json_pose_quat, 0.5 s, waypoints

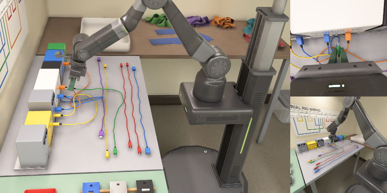R 704 -24 866, 26 0 -97, -1 -100 0, 11. Base. Camera 564 1259 1689, -13 -82 -56, -99 11 6
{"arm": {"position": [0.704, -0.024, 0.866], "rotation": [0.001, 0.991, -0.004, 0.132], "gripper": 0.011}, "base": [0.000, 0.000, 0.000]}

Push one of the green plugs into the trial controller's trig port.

{"arm": {"position": [0.720, -0.022, 0.848], "rotation": [0.002, 0.991, -0.003, 0.135], "gripper": 0.000}}
